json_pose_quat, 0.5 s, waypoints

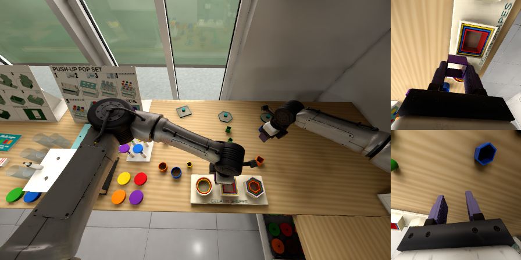R 575 -306 84, 0 1 -100, 52 -85 0, 40. L 368 -77 102, 0 1 -100, -100 -4 0, 39. Base. Camera 229 6 627, 54 5 -84, 10 -100 0
{"right": {"position": [0.575, -0.306, 0.084], "rotation": [0.002, -0.963, -0.270, -0.001], "gripper": 0.040}, "left": {"position": [0.368, -0.077, 0.102], "rotation": [0.003, -0.719, 0.694, 0.001], "gripper": 0.039}, "base": [0.000, 0.000, 0.000]}

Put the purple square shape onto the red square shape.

{"right": {"position": [0.658, -0.334, 0.057], "rotation": [0.001, -0.988, -0.152, -0.003]}, "left": {"position": [0.339, -0.124, 0.090], "rotation": [-0.001, -0.735, 0.678, 0.002], "gripper": 0.038}}
